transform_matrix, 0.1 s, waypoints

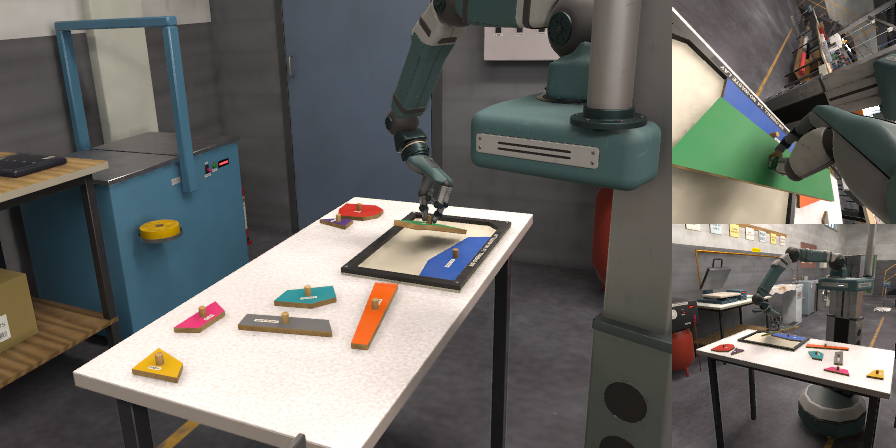R 481 -150 891, -4 33 -94, -100 -5 3, 3, tips 17 33 124, 17 57 125, 7 45 63. Base. Camera -429 985 1369, 70 -64 -32, -69 -72 -5
matrix: 0.037 -0.998 -0.041 0.481 -0.944 -0.048 0.327 -0.150 -0.328 0.026 -0.944 0.891; gripper: 0.003; thumb: 0.017 0.033 0.124; index: 0.017 0.057 0.125; middle: 0.007 0.045 0.063
base: 0.000 0.000 0.000

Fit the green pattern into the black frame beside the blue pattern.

matrix: 0.039 -0.998 -0.041 0.480 -0.942 -0.051 0.332 -0.142 -0.333 0.026 -0.942 0.851; gripper: 0.001; thumb: 0.017 0.042 0.122; index: 0.018 0.047 0.122; middle: 0.007 0.044 0.063
